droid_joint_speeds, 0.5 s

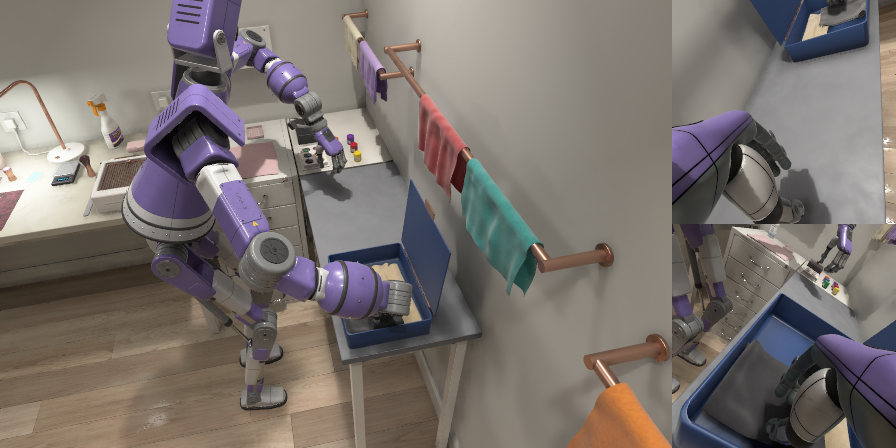R joints 57 62 -58 65 117 -72 -106, 392 -375 769, -5 4 -100, 0 100 4, 24, tips 15 27 124, 21 66 125, 4 66 125, -12 66 122. L joints 92 73 -105 123 58 -36 13, 367 215 838, -10 9 -99, -66 73 14, 36, tips 15 -21 125, 21 -72 125, 4 -72 126, -13 -73 122. Torso joints 460. Base. Camera 232 -1137 1757, 8 75 -65, 99 -16 -6

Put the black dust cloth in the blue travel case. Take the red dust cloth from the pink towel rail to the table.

[0.01, 0.13, 0.04, 0.21, 0.00, 0.03, 0.17, 0.75, 0.000, 0.000, 0.000, 0.000, 0.000, 0.000, 0.000, 0.000, 0.000, 0.000, 0.000, 0.000, 0.00, 0.00, 0.00, 0.00, 0.00, 0.00, 0.00, 0.63, 0.000, 0.000, 0.000, 0.000, 0.000, 0.000, 0.000, 0.000, 0.000, 0.000, 0.000, 0.000, 0.000, 0.000, 0.000, 0.000]
